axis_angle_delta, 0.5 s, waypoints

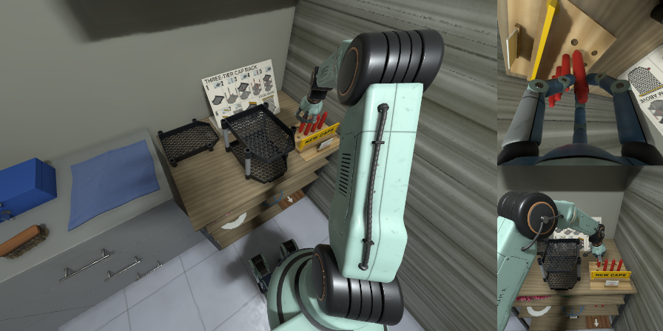R 537 -325 157, 28 -20 -94, 96 16 25, 18, tips 0 -17 147, 16 9 147, -14 8 146. Base. Camera 41 182 691, 53 -22 -82, -39 -92 0

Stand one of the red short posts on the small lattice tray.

position: 2.9 8.2 14.0; rotation: 0.06 -0.01 1.00 7.3; gripper: 0.4; thumb: 0.0 0.9 -0.4; index: -1.2 -0.8 -0.6; middle: 0.9 -0.5 -0.5
